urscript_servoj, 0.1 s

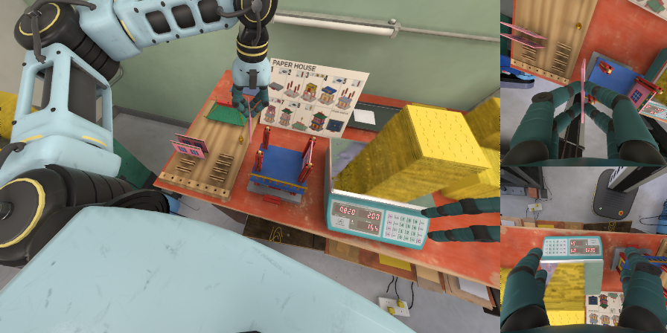R joints 153 82 -122 136 -63 105 133, 302 -282 1196, 0 0 -100, -21 98 0, 112, tips 19 -66 131, 19 66 131, -19 66 131, -19 -66 131. L joints 106 48 -90 108 -77 100 0, 440 182 1161, 0 3 -100, 49 -87 -3, 0, tips 19 5 130, 19 -8 131, -19 -8 130, -19 6 130. Torso joints 789. Base. Head 25 60. Camera 113 28 1472, 45 21 -87, 43 -91 0
servoj([2.6662, 1.4316, -2.1351, 2.3680, -1.0950, 1.8346, 2.3135]) # right
rq_move(0) # right
set_thumb([0.019, -0.066, 0.131]) # right
set_index([0.019, 0.066, 0.131]) # right
set_middle([-0.019, 0.066, 0.131]) # right
set_ring([-0.019, -0.066, 0.131]) # right
servoj([1.8437, 0.8455, -1.5640, 1.8816, -1.3478, 1.7449, -0.0037]) # left
rq_move(255) # left
set_thumb([0.019, 0.005, 0.130]) # left
set_index([0.019, -0.008, 0.131]) # left
set_middle([-0.019, -0.008, 0.130]) # left
set_ring([-0.019, 0.006, 0.130]) # left
set_torso([0.789])
set_base([0.000, 0.000, 0.0000])
set_head([0.4392, 1.0466])

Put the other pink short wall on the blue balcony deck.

servoj([1.8537, 0.7549, -1.5294, 1.8497, -1.3195, 1.7669, -0.1545]) # left
set_thumb([0.019, -0.013, 0.120]) # left
set_index([0.019, 0.021, 0.112]) # left
set_middle([-0.019, 0.019, 0.113]) # left
set_ring([-0.019, -0.021, 0.112]) # left
set_base([0.000, 0.000, -0.0003])
